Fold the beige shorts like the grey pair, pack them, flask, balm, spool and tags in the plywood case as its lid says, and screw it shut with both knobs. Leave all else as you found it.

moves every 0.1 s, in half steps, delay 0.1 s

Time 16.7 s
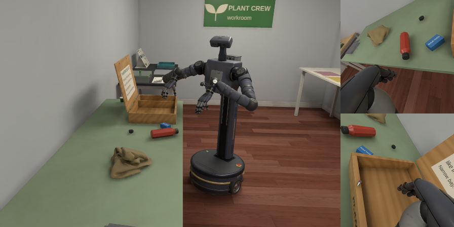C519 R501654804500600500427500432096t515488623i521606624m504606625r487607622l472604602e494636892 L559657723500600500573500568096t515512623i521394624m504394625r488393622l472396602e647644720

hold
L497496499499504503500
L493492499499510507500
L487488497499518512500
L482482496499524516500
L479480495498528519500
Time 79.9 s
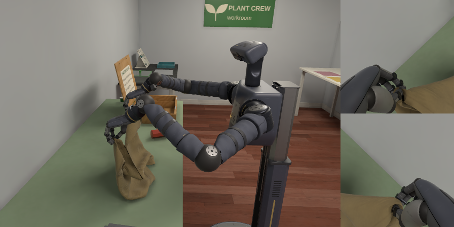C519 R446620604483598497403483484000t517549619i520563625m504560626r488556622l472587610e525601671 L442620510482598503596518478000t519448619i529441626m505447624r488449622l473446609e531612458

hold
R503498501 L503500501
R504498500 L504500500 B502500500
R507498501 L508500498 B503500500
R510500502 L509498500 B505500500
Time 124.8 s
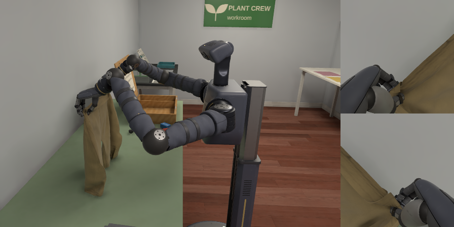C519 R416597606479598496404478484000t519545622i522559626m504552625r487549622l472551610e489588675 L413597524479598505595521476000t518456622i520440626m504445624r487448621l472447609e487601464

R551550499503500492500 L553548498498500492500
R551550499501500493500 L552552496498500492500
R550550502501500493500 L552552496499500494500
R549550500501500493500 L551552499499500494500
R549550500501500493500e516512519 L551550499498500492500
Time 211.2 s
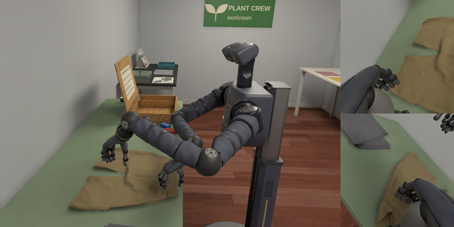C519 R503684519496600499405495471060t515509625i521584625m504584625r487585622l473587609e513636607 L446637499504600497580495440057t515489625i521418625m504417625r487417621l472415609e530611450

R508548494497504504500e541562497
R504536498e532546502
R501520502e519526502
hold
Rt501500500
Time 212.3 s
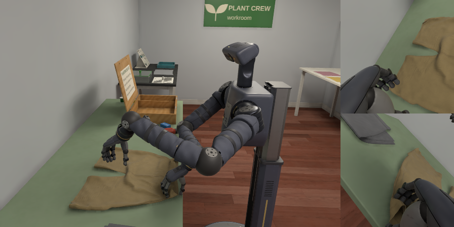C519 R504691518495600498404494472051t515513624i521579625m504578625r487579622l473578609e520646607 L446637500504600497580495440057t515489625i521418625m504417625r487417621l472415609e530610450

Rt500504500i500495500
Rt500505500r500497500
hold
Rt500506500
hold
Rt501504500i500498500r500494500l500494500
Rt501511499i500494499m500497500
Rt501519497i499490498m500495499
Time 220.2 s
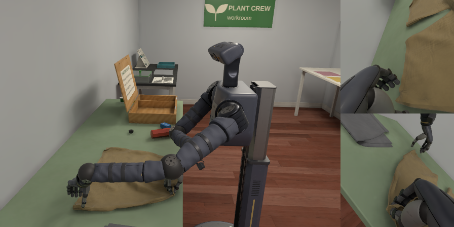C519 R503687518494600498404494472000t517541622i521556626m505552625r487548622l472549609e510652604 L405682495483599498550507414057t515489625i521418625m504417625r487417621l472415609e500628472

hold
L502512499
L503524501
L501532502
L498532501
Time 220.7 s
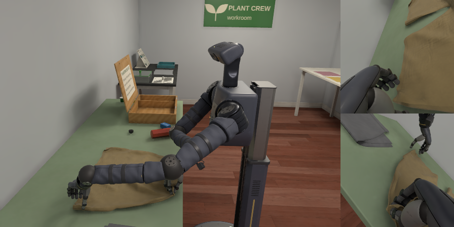C519 R503687518494600498404494472000t517542622i521556626m505552625r487548622l472549609e510652604 L405686494483599498550507414057t515489625i521418625m504417625r487417621l472415609e500630473

L501532502
L501528502
L500518500
hold
L500508500
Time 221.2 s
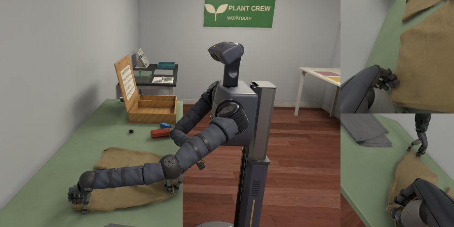C519 R503687518494600498404493472000t517542622i521556626m505552625r487548622l472549609e510652604 L405691495483599498550506414058t514490625i521418625m504417625r487417621l472415609e499631476

hold
Lt501495500i500504500m500504500r500504500l500503500
Lt500489500i500505500m500505500r500505500l500504500
Ll500504500
Lt501495500i500505500m500505500r500505500l500504500
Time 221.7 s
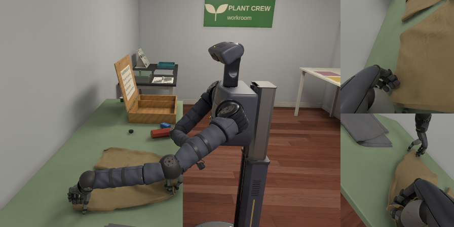C519 R503687518494600498404493472000t517542622i521556626m505552625r487548622l472549609e510652604 L405691495483599497550506414049t514486625i521422625m504421625r487421621l472419609e499631476

Lt501495500i500505500m500505500r500505500l500504500
Ll500504500
hold
Lt501496499i500502500r500504500l500505500
Lt502486498i500507499m500503500r500506500l500506500
Lt503478496i500511498m500506499l500506500
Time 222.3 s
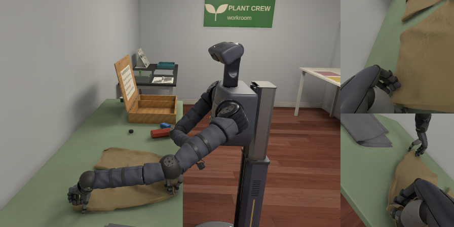C519 R503687518494600498404493472000t517542622i521556626m505552625r487548622l472549609e510652604 L405691495483599497550506414041t514483624i520427625m504426625r487428621l472425609e499631476

Lt503476495i500512498m500507499r500504500l500504500
Lt502480494i500511497m500508498r500504500l500505500
Lt501486496i500510498m500507499r500506500l500506500
Li500508498m500506499r500506500l500506500
Lt501493498i500507498m500505499r500505500l500505500
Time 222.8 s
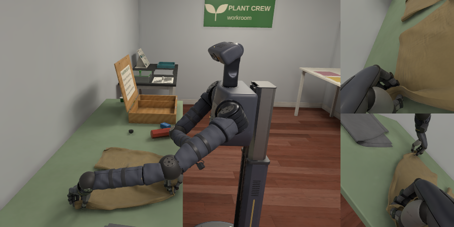C519 R503687518494600498404494472000t517542622i521556626m505552625r487548622l472549609e510652604 L405692495483599498550507414003t516457619i521441623m504437623r487436621l472434610e499631476

Lt501493497i500508498m500505499r500505500l501505500
Lt501492497i500509498
Lm500504500r500503500l500503500
Lt501491497i499510497m500504500r500503500l500503500
Lt501490496i499510497
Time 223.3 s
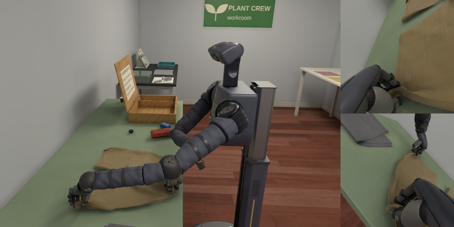C519 R503687518494600498404493472000t517542622i521556626m505552625r487548622l472549609e510652604 L405691495483599498550507414000t516456620i521442624m504443623r487443621l472441610e499631476

Lt501489496i499511497m500504499r500503500l500503500
Lt502488496i500512497m500504499r500503500
R500500500 Li500512496m501504499l500502500
Lt502487495i499513496m501505499r500502500l500502500
Lt502486494i499513495m501506498r500502500l500503500
Li499514495m500506498
Lt502485494r500502500
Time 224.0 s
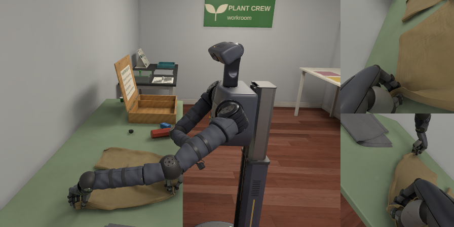C519 R503687518494600498404493472000t517542622i521556626m505552625r487548622l472549609e510652604 L405691495483599498550507414000t516457621i522444625m505445624r487448622l472446610e499631476

L502502499m500506498l500501500
L502488499t502484493i498514495e503492487
L500474500r500501500l500501500e505486484
L499464503t501488495i498512495m500505498r500502500l500501500e504486485
L502468504t500495498i499509497m500503499e504488487
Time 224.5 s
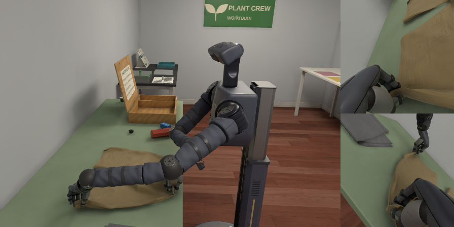C519 R503687518494600498404494472000t517542622i521556626m505552625r487548622l472549609e510652604 L405687495483599498550507414000t516457622i521444626m504445625r487449622l472447610e500629473

L501482502t500496499i499508497l500501500
L500494500
hold
hold
L500498500
hold
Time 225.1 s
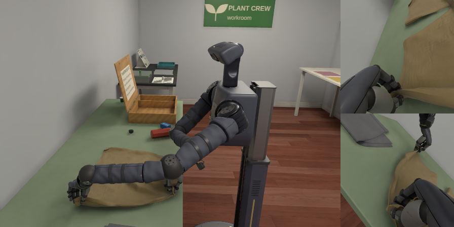C519 R503687518494600498404494472000t517542622i521556626m505552625r487548622l472549609e510652604 L405684495483599498550507414000t515458622i521444625m504445625r487451622l472448610e500628472

R501494502 L500488504
R503482505e504506503 L500470509
R502472508e504504503 L501450515
R503468510500498500500 L502440521497500499500
R503464514 L502436526
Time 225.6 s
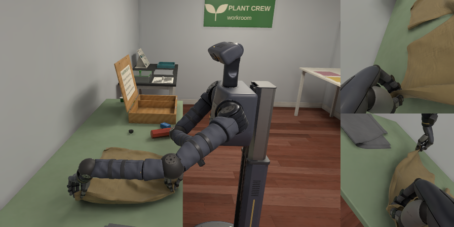C519 R504682520494600498404494472000t517542622i521556626m505552625r487548622l472549609e510653605 L405675498484599497550506414000t515458622i521444625m504445625r487451622l472448610e500625469

R502462517 L501434529499498498500
R501464520501498502500 L501434538499498498500
R503466523 L502436544
R503468528 L503442550499500498500
R502470530 L503444555498500496500
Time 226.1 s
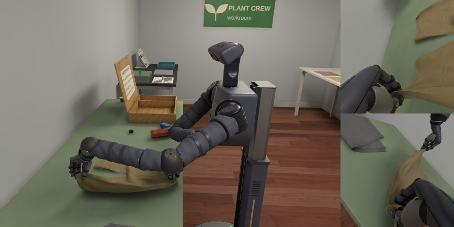C519 R504673525493600498405493471000t517542622i521556626m505552625r487548622l472549609e507651607 L406658508485599496551504414000t515458622i521444625m504445625r487451622l472448610e499620469

R500472531500498500500 L502448557
R501474533e480486523 L501452560497500499500
R502478535e471474526 L502456562
R503480537e466466526 L502460566
R501480538500498500500e468466530 L503464568499498498500e480478526
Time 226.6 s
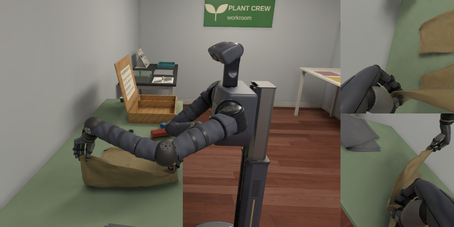C519 R504666535493600497405492470000t517542622i521556626m505552625r487548622l472549609e502646614 L406646524486599494551502414000t515458622i521444625m504445625r487451622l472448610e494614474

R502482539e470466533 L502466571e478476531
R501484542e472464534 L503470572497500499500
R501486542502498499500e473462536 L504474574
R501488542e476462537 L502478575499500498500
R503490541e476460537 L501482573
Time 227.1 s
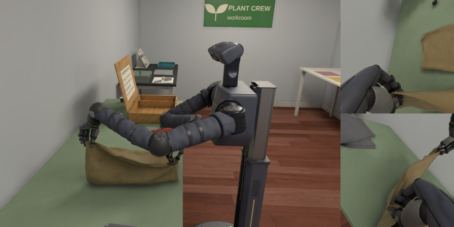C519 R505662546493600498406492468000t517542622i521556626m505552625r487548622l472549609e494636624 L407639544487599492552500414000t515458622i521444625m504446625r487451622l472448610e488609484

R503492541e479460538 L503484572
R502494539500498500500e481460539 L504488570497498499500
R502494535e487468536 L503490563
R500494531e494484532 L501490555
R501496520e498494519 L502494535
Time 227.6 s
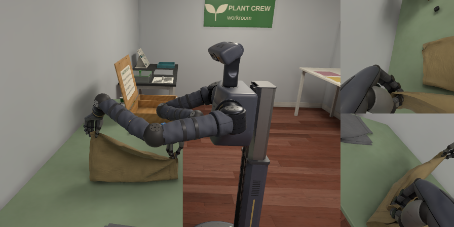C519 R505660556493600497406492467000t517542622i521556626m505552625r487548622l472549609e491628633 L408635561488599491552498415000t515458622i521445625m504446625r487451622l472448610e484606496

R502500508501500497500 L501498515
hold
hold
hold
hold
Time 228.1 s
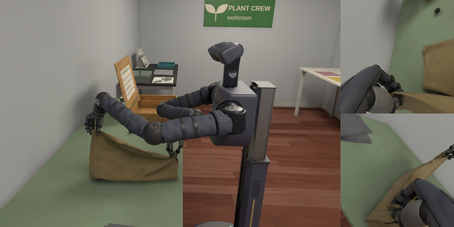C519 R505661557494600498406494467000t517542622i521556626m505552625r487548622l472549609e491628634 L408635563488599491552498415000t515458622i521445625m504446625r487451622l472448610e483606497

L501498497
R501498497 B500500498
R501498497500498500500 L501500493 B500500496
R501500497 L501500493 B500500493
R501500497 L501498493500498500500 B500500491
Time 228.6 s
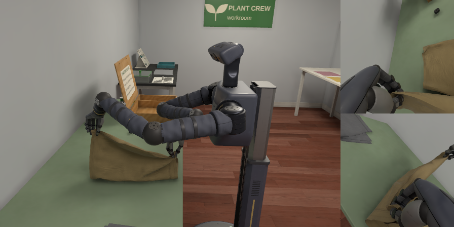C519 R505660557494600498406494467000t517542622i521556626m505552625r487548622l472549609e491627635 L408635564488599491552499414000t515458622i521445625m504446625r487451622l472448610e483606497

R502500495500498500500 L501498488 B500500489
R503500492500496500500 L502500481500496500500 B500500488
R504500489500496500500 L502500477500496500500 B500500486
R503498487500496500500 L501500470500496500500 B500500484
R502498486500494500500 L502500468499494498500 B500500482
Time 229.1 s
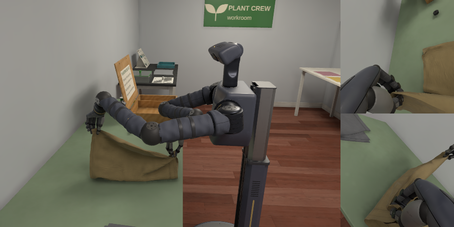C519 R505660558494600498405494469000t517542622i521556626m505552625r487548622l472549609e494627638 L408635567488599491550499413000t515458622i521445625m504446625r487451622l472448610e480607498

R503500483500494500500 L503500465499494498500 B500500481
R504500482500494500500 L503498461500494500500 B500500479
R505500479498492501500 L502498454500492500500 B500500478
R505500479498492501500 L502498450500492500500 B500500477
R504500478500492500500 L502498450500492500500 B500500477
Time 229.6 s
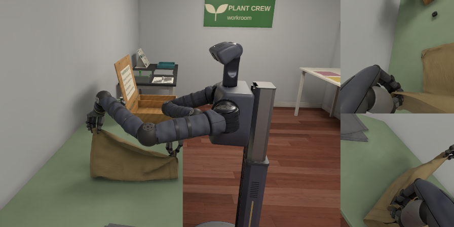C519 R505661559493600497405493470000t517542622i521556626m505552625r487548622l472549609e499627641 L408635569488599491549498413000t515458622i521445625m504446625r487451622l472448610e477608497

R504498478500492500500 L502500447500492500500 B500500477
R503498476500490500500 L503500445500490500500e513498455 B500500476
R505500475500490500500 L502500443500490500500 B500500476
R505500475500490500500 L502498445500490500500 B500500476
R505500475500490500500 L503500445500490500500 B500500476
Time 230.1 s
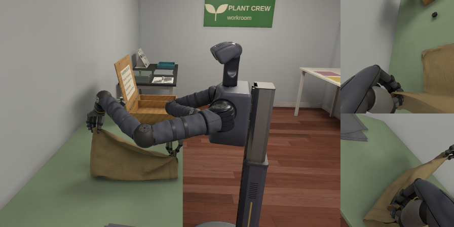C519 R505661560494600498405493471000t517542622i521556626m505552625r487548622l472549609e504627644 L408635570488599492549498413000t515458622i521445625m504446625r487451622l472448610e474608495

R505498475500490500500 L502498443500492500500 B500500476
R505498475500492500500e493492481 L501498444500492500500 B500500477
R503500476500492500500 L502500445499490498500 B500500479
R503500476500490500500 L502500445499490498500 B500500480
R504500478500490500500 L502500447500492500500 B500500480
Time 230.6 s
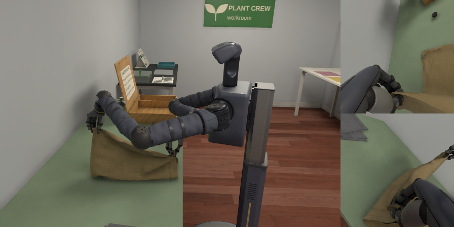C519 R505660559494600498405493470000t517542622i521556626m505552625r487548622l472549609e509626645 L408635570488599491549498413000t515458622i521445625m504446625r487451622l472448610e471609493

R505500479500492500500 L503498452500492500500 B500500481
R505500479500494500500 L502498454500492500500 B500500483
R504500480500494500500 L503500456500492500500 B500500486
R504498482500492500500 L502500459500494500500e513490469 B500500487
R505498484500494500500 L502498463500494500500e512490471 B500500489
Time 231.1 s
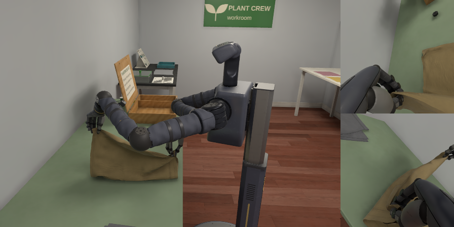C519 R505660559494600498405493469000t517542622i521556626m505552625r487548622l472549609e513625646 L408635568488599491550498413000t515458622i521445625m504446625r487451622l472448610e471609490

R503500487498496501500 L500498469 B500500491
R501500488498496501500 L501500475500496500500 B500500493
R502500490500496500500 L501498479500496500500 B500500495
R503500492500496500500 L502498481
R504500494 L501500484500498500500
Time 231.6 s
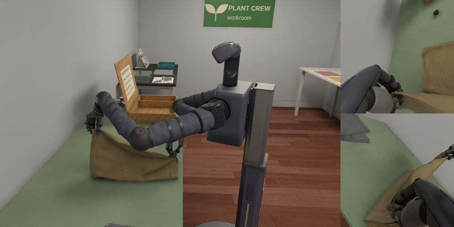C519 R505661557493600497406493468000t517542622i521556626m505552625r487548622l472549609e514626645 L408635565488599491551499414000t515458622i521445625m504446625r487451622l472448610e471608488

R502498495500498500500 L501500488
L501500493500498500500
hold
hold
hold
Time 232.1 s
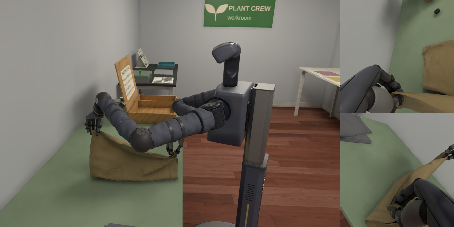C519 R505660557493600497406493467000t517542622i521556626m505552625r487548622l472549609e514625645 L408635563488599491552499415000t515458622i521445625m504446625r487451622l472448610e472608486

hold
hold
hold
hold
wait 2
R501502511e505508511 L501502520
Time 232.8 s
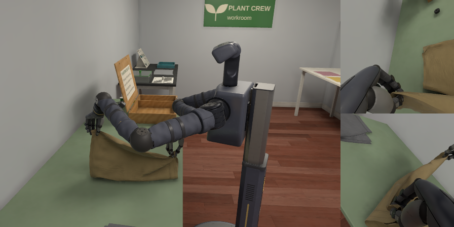C519 R505660557493600497406493467000t517542622i521556626m505552625r487548622l472549609e514625645 L408635563488599491552499415000t515458622i521445625m504446625r487451622l472448610e472608486

R501502524e513520525 L501508542
R502504535e519528533 L502510562499500498500
R503504541e520520539 L502512571
R502506544 L502514575497500499500
R502508544 L502518575
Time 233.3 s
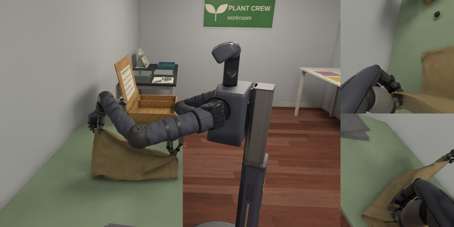C519 R505662566493600497406493467000t517542622i521556626m505552625r487548622l472549609e519630654 L408638579490599490552497415000t515458622i521445625m504446625r487451622l472448610e467610498

R504510543502498499500 L502522575
R504512543 L502526575499500498500
R501516542500498500500 L504530574497500499500i500507498
R501518542 L503534572497500499500
R503520541 L504538570
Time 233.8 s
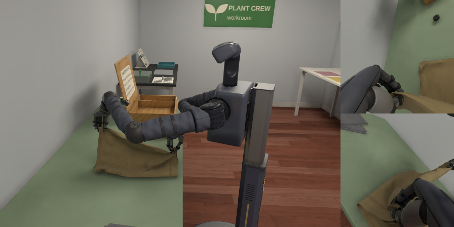C519 R506665577493600497406493466000t517542622i521556626m505552625r487548622l472549609e525631667 L409646599491599488552495415000t515458622i521445626m504446625r487451622l472448610e463612515

R503520541500498500500 L503542568497498499500
R502522539e530496546 L501544564
R501524538500498500500 L501546564497500499500
R502526535 L503552559496500500500
R503526532500498500500 L502554557496498500500t501492498i499508497m500503499e507510563
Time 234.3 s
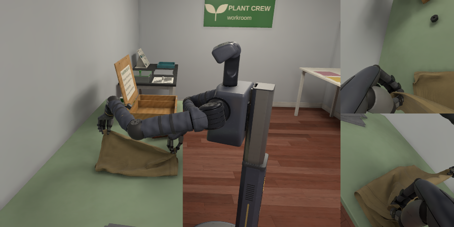C519 R506672587493600497407493464000t517542622i521556626m505552625r487547622l472549609e534631679 L410659616492599485553491415000t515459623i521445626m504446625r487451622l472448610e464616533

R502528530 L502558553496498502500t501494498i499507497e508510561
R503530528500498500500 L502560548496498502500t501492497i499508497l500501500
R501530524 L503564541496500500500t501489496i499510496m501504498r500501500
R501528520500496500500 L501562533496500500500t501492497i499508497
R500526518 L500554527496500500500t501489496i499509496
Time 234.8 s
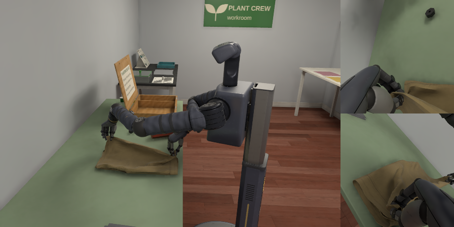C519 R507680594493600497408493462000t517542622i521556626m505552625r487547622l472549609e542632686 L410675628493598481553488416000t515459623i521445626m504446625r487451622l472449610e468620549

R502522513 L501544520t501491497i500508497
R502512508 L501526511498500501500t501493498m500503499
R501504502
Li499507498
hold
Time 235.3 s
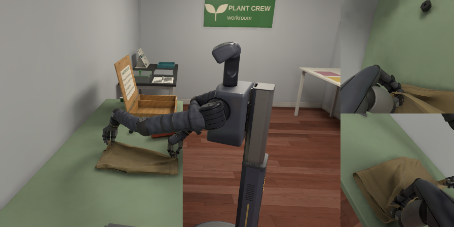C519 R507683596493600497408493462000t517542622i521556626m505552625r487547622l472549609e545633688 L411681631493598479553486417000t515459623i522446625m504446625r487452622l472449610e470622554

Li499507498
Ll501501500
L500500500t501492497i499507497
R500500504496498497500 L499504503r500501500
R500502509491498496500 L500508504
R501504515483500493500 L499510507
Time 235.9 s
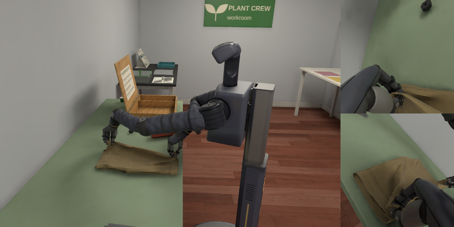C519 R507683597495600494408493461000t517542622i521556626m505552625r487547622l472549609e547632690 L410682631493598479554486417000t515459623i521446626m504446625r487452622l473450610e471622555

R503506519479500490500e539484534 L498512510
R503510519479498490500e539482534 L498514510
R502510517479498490500e538484530 L497514508
R504510516478498491500 L499514507
R503510514479498493500 L498512505
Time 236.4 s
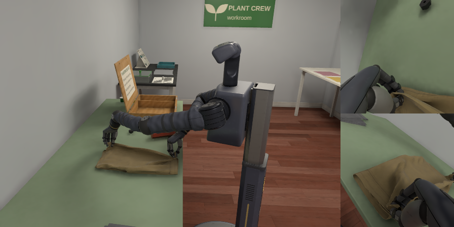C519 R507685601503597475408493462000t517542622i521556626m505552625r487547622l472549609e557629698 L410686633493598479553486417000t515459623i521446625m504446625r487452622l473450610e473623560

R504510512483498493500 L498510505
R502506508488498495500 L500508504
R500502504 L498504501
R500500500499500498500
hold
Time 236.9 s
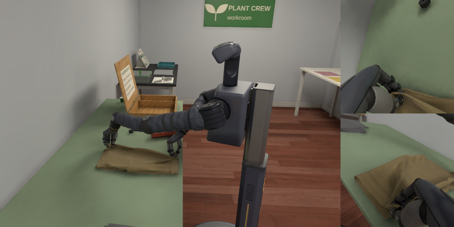C519 R508686602507594466408493461000t517542622i521556626m505552625r487547622l472549609e561627700 L410688634493598479553486417000t515459623i521446625m504446625r487452622l473450610e474623562

hold
Lt502489496i499509497m500504498
Rt501518492i499484493l500501500 Lt501490496i499508497m500503498r500499500l499499500
Rt500509497i500491496m500500499r500505500l499505500 Lt501496499i500503499m500500499r500495500l499495500
Rt498497500i500500498m499506500r501506499l500510500 Lt500504501i500497500m500495500r500492500l499491500
Rt498492502i501503499m499508501r500511500l500511500 Lt500507501i500494499m500494500r500488501l500490500
Rt498491502i500503499m500507500r500510500l500507500 Lt500507501i500494499m500494500r501491500
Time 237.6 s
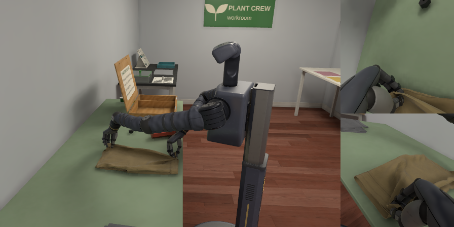C519 R508686602507594466408493461003t516539623i521557625m504557625r488553621l472558609e561627700 L410688634492598479554486417004t515462624i521444625m504443625r487445622l472443610e474623562

Rt499492502i500503500l501505500 Lt500505501i500495500l501495500
Rt500497501i500502500m500501500r500503500 Lt500502501i500498501m500499501
Rt500500501
Rt500496500i500505501m500505501r500506500l500506500 Lt500505500i500495500m500495500r500494500l500494500
Ri500505500
Ri500504500m500505500 Li500496500
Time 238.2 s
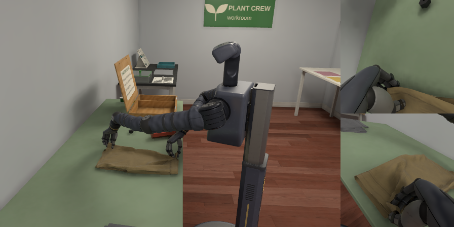C519 R508686602507594466408493461016t515531625i521563626m504562625r487563622l473565609e561627700 L410688634492598479554486417016t515469625i521437625m504437625r488437621l473435610e474623562

hold
hold
hold
Rt500494500i500505500m500506500r500505500l500506500 Lt501506500i500494500m500495500r500495500l500494500
hold
hold
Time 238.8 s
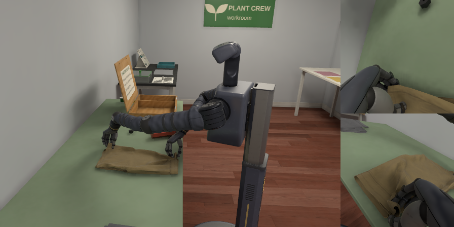C519 R508686602507594466408493461030t515525625i521569625m504569625r487570622l472572610e561627700 L410688634492598479554486417030t515476625i521431626m504431625r488430622l473428610e474623562

Ri500502500 Lm500498500
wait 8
L502500499
hold
hold
L500500500
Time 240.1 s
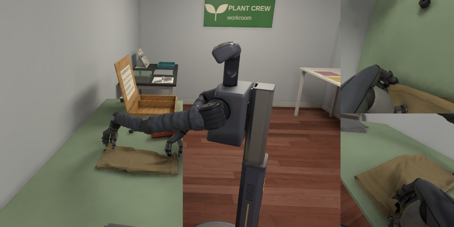C519 R508686602507594466408493461033t515523625i521571625m504571625r487571622l472574609e561627700 L410688634492598479554486417034t515478625i521429626m504429625r488429622l473426610e474623562

hold
Rt500499500i500501500r500501500 L501498502m500499500r500499500
R501488506 L504488512
R499472512t500497500i500503500m500503500r500503500l500503500 L509476522t500502500i500498500m500497500r500497500l500497500
R500458513504502503500i500502500 L513462525502498499500m500498500
R500450513509502504500t500497500i500503500m500503500r500503500l500503500 L515452521506494499500t500503500i500497500m500498500
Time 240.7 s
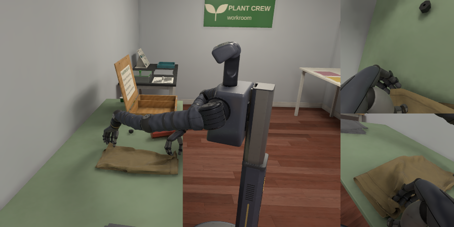C519 R508681604506594467408493462037t514521625i521573625m504573625r487574622l472576609e562624702 L412683638493598480554487417037t515479625i521427626m504427625r488426622l473424610e474621564

R498444510512504505500t501497500m500502500r500502500l500502500 L516446510508490498500t500503500i500497500m500498500r500498500l500498500
R496442504513506504500i500503500m500503500r500502500l500502500e482468505 L520442499508488498500m500498500r500498500
R496444500513508503500t500498500r500502500l500502500e472468498 L521440487507488501500t500503500i500498500m500498500r500497500l500497500
R495448498511508504500t500497500i500503500m500503500r500503500l500503500e470470495 L523440479505490502500i500498500m500498500e474484439
R495450498509508504500t500498500 L526442471505490502500t500502500i500498500m500498500r500498500l500498500
